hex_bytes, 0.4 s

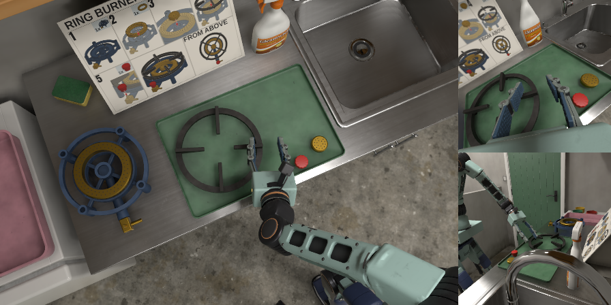R 98 973 239, -3 58 81, 100 1 2, 60. Base. Camera 1983, 0 98 22, 100 0 0

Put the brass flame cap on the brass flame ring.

7E1C9985C6687FE918905800800800
